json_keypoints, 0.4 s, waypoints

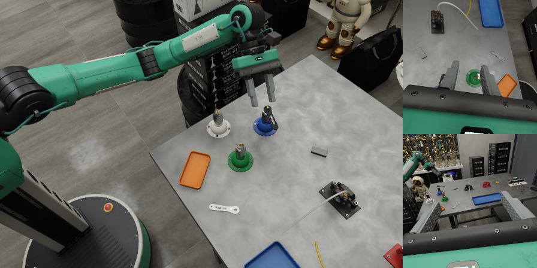R 454 -63 1222, 37 93 -7, 93 -36 10, 110. L 443 698 1091, 60 -35 -72, -41 -91 9, 39. Camera 757 260 1722, -46 33 -82, 69 72 -10
{"right": {"points": [410.1, -174.4, 1230.7, 394.2, -39.7, 1215.6, 514.7, -86.8, 1228.3]}, "left": {"points": [371.8, 740.1, 1177.7, 431.3, 671.7, 1093.7, 455.7, 725.2, 1088.2]}}

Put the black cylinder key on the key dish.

{"right": {"points": [410.3, -174.5, 1230.5, 394.3, -39.8, 1215.5, 514.8, -86.9, 1228.3]}, "left": {"points": [389.8, 801.9, 1122.4, 432.7, 745.5, 1021.6, 460.7, 794.0, 1022.0]}}
